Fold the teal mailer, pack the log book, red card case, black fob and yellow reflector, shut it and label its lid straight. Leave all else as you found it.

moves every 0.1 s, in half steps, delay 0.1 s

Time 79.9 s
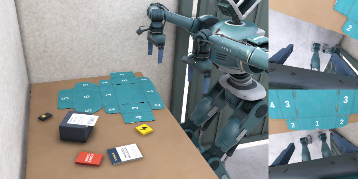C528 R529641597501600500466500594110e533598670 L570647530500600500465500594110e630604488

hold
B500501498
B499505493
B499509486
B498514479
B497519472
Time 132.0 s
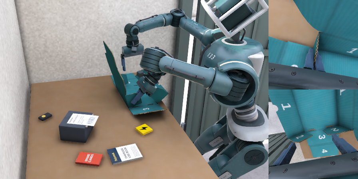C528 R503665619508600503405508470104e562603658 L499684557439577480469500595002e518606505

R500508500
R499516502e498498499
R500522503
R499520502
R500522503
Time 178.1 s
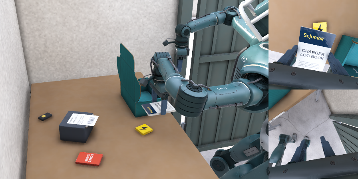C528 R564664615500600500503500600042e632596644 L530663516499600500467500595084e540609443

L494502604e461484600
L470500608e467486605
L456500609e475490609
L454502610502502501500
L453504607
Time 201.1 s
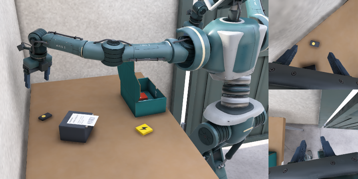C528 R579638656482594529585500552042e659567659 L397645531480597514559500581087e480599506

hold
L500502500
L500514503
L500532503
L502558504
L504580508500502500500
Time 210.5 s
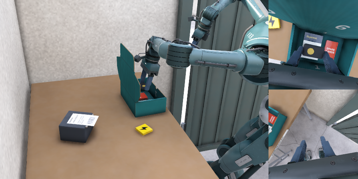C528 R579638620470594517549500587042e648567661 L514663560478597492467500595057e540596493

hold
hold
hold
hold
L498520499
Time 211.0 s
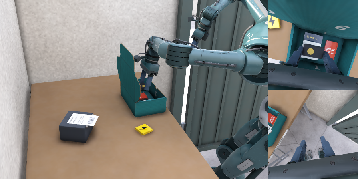C528 R579638620470594517549500587042e648567661 L513663560478597492468500595057e540596493

L497542497
L497570497
L498586499500502503500
L500586500e498536512
L502570501e501528511
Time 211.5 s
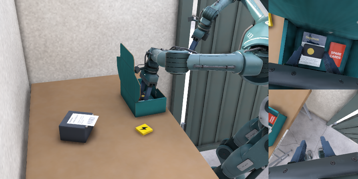C528 R579638620470594517549500587042e648567661 L513679560477597492468500595057e539602494

L502544501e500520510
L500524500501500498510
hold
L500500500500500500500
hold
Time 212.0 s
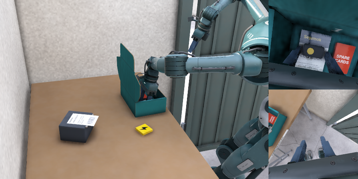C528 R579638620470594517549500587042e648567661 L513688560477597492468500595067e539607496

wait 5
L497498500
hold
L499500502
hold
hold
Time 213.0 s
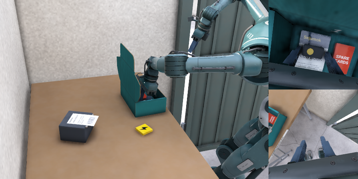C528 R579638620470594517549500587042e648567661 L513688560477597492468500595067e539607496

L500484500
L500462500
L503434500
L507418495500502500500
L512416482500510500500e505452465
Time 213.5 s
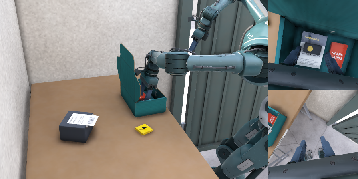C528 R579638620470594517549500587042e648567661 L513675560477597493469500595067e540602493

L519428464500520500504e509458445
L530452439498534499500
L538476417498546499507
L542492405499552502500
L543498401499556502503
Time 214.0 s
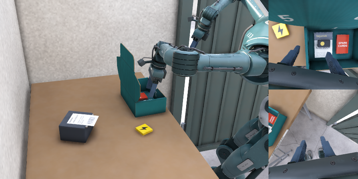C528 R579638620470594517549500587042e648567661 L522664542475597501503500600074e545596469

L544500399498556499500
L542504402498554499503
L524514411498554499500
L502526426498552499500
L471544445498550499500
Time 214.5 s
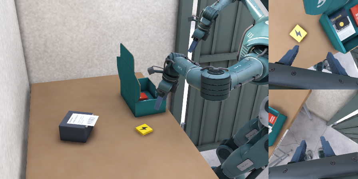C528 R579638620470594517549500587042e648567661 L530666518479597513551499586080e564603441

L444556461499546502504
L430562471499542502500
L430558478500538500500
L445546485500530500500
L464530491499520502500
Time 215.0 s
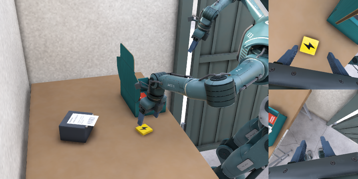C528 R579638620470594517549500587042e648567661 L514681511485597520578499562084e563605442

L483512496499510502500
hold
L500500500
hold
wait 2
Re500502500 L506514502e496494505
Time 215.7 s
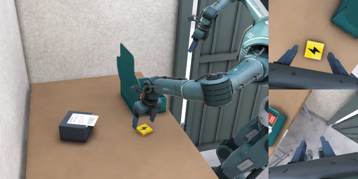C528 R579638620470594517549500587042e648567661 L512683510486597520581500559084e562605443

L509530505
L506532502500498500500
L503530500498498499496
L500522500
L502514501
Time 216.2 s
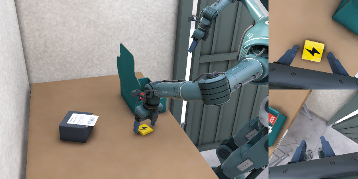C528 R579638620470594517549500587042e648567661 L513690511486597519580500559080e560605445

L500504500500500500496
hold
L500500500500500500496
hold
L500500500500500500496
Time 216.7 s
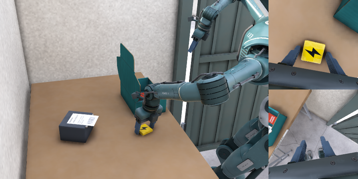C528 R579638620470594517549500587042e648567661 L513691511486597519580500560072e560606446

L500500500
L500500500500500500496
hold
L500500500500500500496
hold
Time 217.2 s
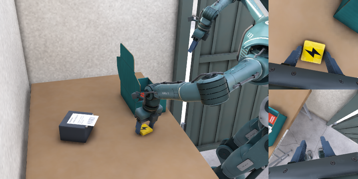C528 R579638620470594517549500587042e648567661 L513691511486597519580500560061e560606446

L500500500500500500496
hold
L500500500500500500496
hold
hold
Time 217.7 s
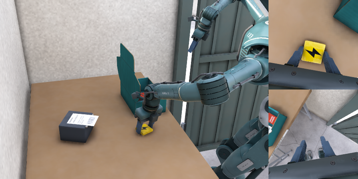C528 R579638620470594517549500587042e648567661 L513691511486597519580500560055e560606446

hold
L500492500500500500496
L500480500
L504456501
L512434502500496500500
L528418507500488500500
L544412513500482500500
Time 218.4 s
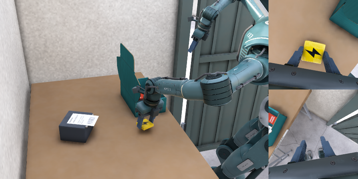C528 R579638620470594517549500587042e648567661 L515680511485597519579500561055e564604442

L560424518500474500500
L571442527500466500500
L558464543500462500500
L534482562501460498500
L502494585501456498500e428470578
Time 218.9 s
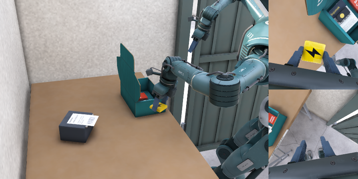C528 R579638620470594517549500587042e648567661 L530664519480597514559501581055e563602443

L475500599501454498500e419464601
L460500605500454500500
L460500605502456501500
L459500606502456501500
L457500605503454500500
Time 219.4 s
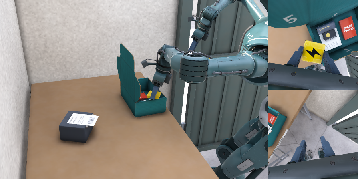C528 R579638620470594517549500587042e648567661 L523664543477597505525501597055e546596468

L458500608503454500500
L459502603502456501500e485496625
L460502599502460501500
L463504589502462501500
L472506568500470500500
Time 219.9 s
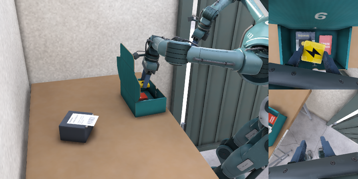C528 R579638620470594517549500587042e648567661 L511664573477597495480500598055e540597507

L481504544500482500500
L489502520502492501500
hold
hold
hold
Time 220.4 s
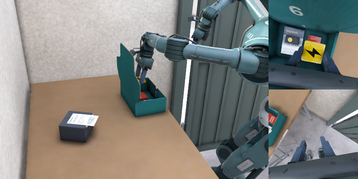C528 R579638620470594517549500587042e648567661 L507665581477597493468500595055e541598515

L496516499
L493536499
L493564499
L494580501
L499578502e503538515
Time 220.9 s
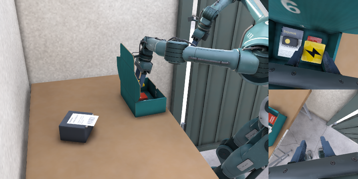C528 R579638620470594517549500587042e648567661 L506675581477597492469500595055e541605517

L500564500500498500500e504528514
L500542500
L500522500500500500510
L500508500
L500500500
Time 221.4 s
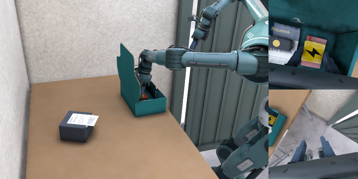C528 R579638620470594517549500587042e648567661 L506687581477597492468500595056e542610519

hold
hold
hold
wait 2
L500482500
L502462501
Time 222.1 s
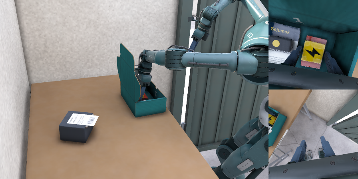C528 R579638620470594517549500587042e648567661 L506686581477597492468500595065e542609519

L504432501
L510414498500504500500
L526414493500514503500e494446469
L547426484500526503500e494446454
L573446475499540504500e494458441
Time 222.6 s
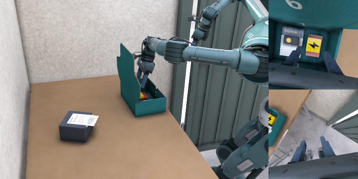C528 R579638620470594517549500587042e648567661 L512666580475597495478499598065e541597511

L589464467501550506500e496466432
L600474464499558507500
L603476463499560507500
L601478466501558506500
L591484469501552506500e505484453
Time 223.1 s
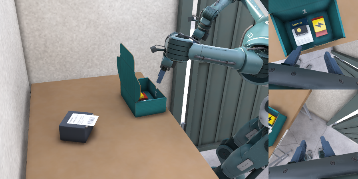C528 R579638620470594517549500587042e648567661 L538658571470595510529499596065e541591494

L570492475499540504500
L548498483499528502500
L524500494500514500500
L507502498
hold
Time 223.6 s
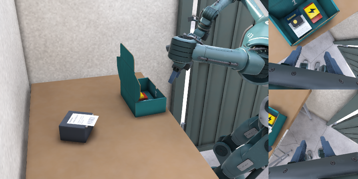C528 R579638620470594517549500587042e648567661 L549656567470594517549500587065e542589489

hold
hold
B502501508
B504502521
B507503536
L498500499 B509504549
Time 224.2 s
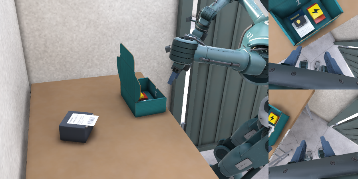C528 R573638616469594515544500590042e639567660 L546657561469594515544500590065e543589483

B510505559
B511505567
B513506572
B513506574
B512506571
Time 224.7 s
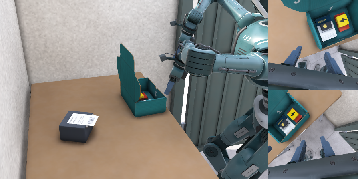C528 R550638593467594507521500598042e603567653 L538657533467594507520500598065e554589456

B511505565
B510505556
B508504546
B506503532
B503501517
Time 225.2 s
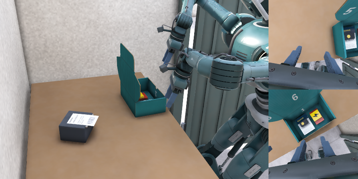C528 R537638571466594501501500600042e578567640 L536657510466594501501500600065e568589438

hold
hold
hold
hold
hold
R491500505501490498500 L492486506497510497497
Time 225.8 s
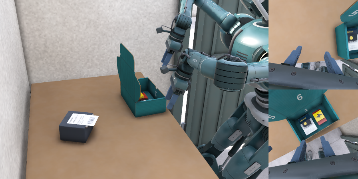C528 R537638571466594500500500600042e577567640 L537657509466594500500500600065e568589438

R479498513504480498497 L481470513497524495500
R461498525507464495500 L465448520493540489496
R448498532509450492500 L453434529490554484500
R438498537510440490500 L446432533488564483496
R436496540512436492500 L445440535488568483500
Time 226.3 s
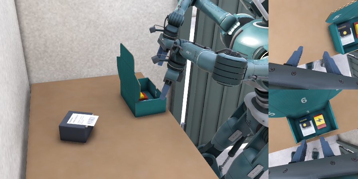C528 R528638576471596495470496595039e577573645 L528645514476597504533504594054e566584444

R434496542512436492500e492520504 L444454534488570483496
R433496540512434492500e485516493 L442468535487570484500
R433496540512432492500 L444484534487566484496
R433496540514432493497 L449492530489562485500
R433496540514434493500 L461498522493548489496
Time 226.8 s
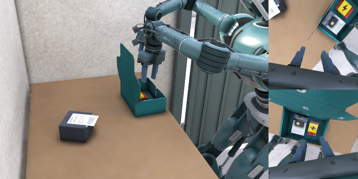C528 R511637586483598491424492565039e574578644 L514635523493600503579503561046e559584459

R434494539512434492500 L473500514495532493500
R434494539512434492500 L488500505497516497496
R433494540511436493500e460514441 L496500502
R436496540512438495500e461510431 L498500499500500500497e502492501
R441496537512444495500
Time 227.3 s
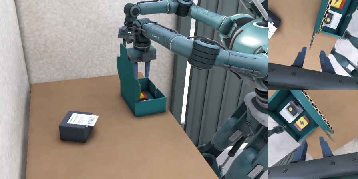C528 R492636598496600495400496504036e562584629 L508635526500600500593500538035e556585469

R454498527509456495500
R470500517507472498500
R485498509504486501500
hold
R499500502
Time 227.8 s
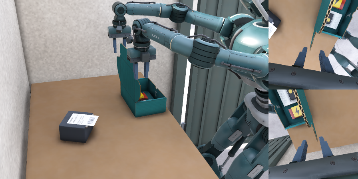C528 R483635603500600500403500475036e557587617 L508635526501600500592499538035e556585469

R499500502500500500500
hold
hold
hold
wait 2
R502500501
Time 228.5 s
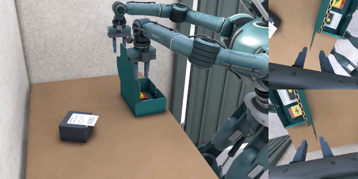C528 R483635603500600500403500475036e557587617 L508635526501600500592499538035e556585469

hold
hold
hold
R496512499501500498495 L497512503501500498495
R493526499501500496487 L496524505501498498487
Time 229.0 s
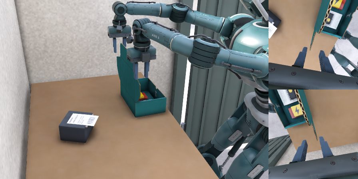C528 R483635603500600500403500475036e557587618 L508635526501600500592499538035e556585469

R496542499 L495540503500498497500
R499550502501500498487 L499550502501500498489
R502550501 L502552501
R500544500500500500486 L501546498500500500486
R500528500 L500528500
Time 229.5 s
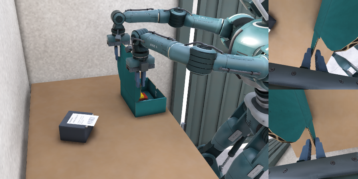C528 R483648603502600501403502475005e555594617 L508648527502600501592498539004e554592469

hold
hold
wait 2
L497506500
R503506500501504498500 L488504495498506499500
R506504499501510498500 L476504491498510499500
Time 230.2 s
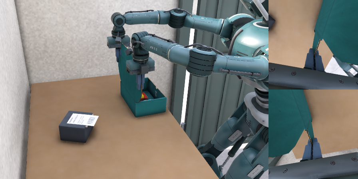C528 R483648603502600501403502476002e555594617 L508648527501600501593498538002e554592469

R508504496500514500500 L466504485500514500500
R511504493500518500500 L458504481500518500500
R512504492500522500500e507488516 L448504481500522500500
R513504490500524500500e509486518 L446504481500522500500
R513504490500522500500 L450504482499520502500
